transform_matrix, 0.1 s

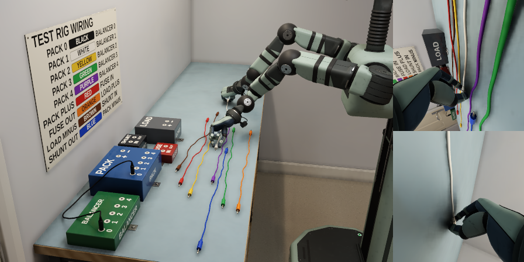R 619 -382 11, 3 -71 -70, 100 4 1, 1, tips 13 30 104, 13 49 105, 5 37 60, -8 34 54. L 598 153 11, -2 70 -71, -100 -3 0, 1, tips 12 -30 105, 13 -51 105, 5 -37 62, -8 -34 55. Base. Camera 413 1547 678, 17 -90 -40, -98 -19 1
right matrix: -0.021 0.999 0.035 0.619 0.703 0.039 -0.710 -0.382 -0.711 0.010 -0.703 0.011; gripper: 0.001; thumb: 0.013 0.030 0.104; index: 0.013 0.049 0.105; middle: 0.005 0.037 0.060; ring: -0.008 0.034 0.054
left matrix: 0.023 -1.000 -0.016 0.598 -0.709 -0.027 0.705 0.153 -0.705 -0.005 -0.709 0.011; gripper: 0.001; thumb: 0.012 -0.030 0.105; index: 0.013 -0.051 0.105; middle: 0.005 -0.037 0.062; ring: -0.008 -0.034 0.055
base: 0.000 0.000 0.000

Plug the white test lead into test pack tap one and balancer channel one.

right matrix: -0.023 1.000 0.021 0.618 0.708 0.031 -0.705 -0.382 -0.705 -0.001 -0.709 0.009; gripper: 0.000; thumb: 0.014 0.040 0.100; index: 0.016 0.036 0.101; middle: 0.005 0.037 0.057; ring: -0.008 0.034 0.052
left matrix: 0.022 -0.999 -0.029 0.597 -0.709 -0.036 0.704 0.153 -0.704 0.005 -0.710 0.011; gripper: 0.000; thumb: 0.014 -0.044 0.100; index: 0.015 -0.037 0.100; middle: 0.005 -0.037 0.059; ring: -0.008 -0.034 0.053
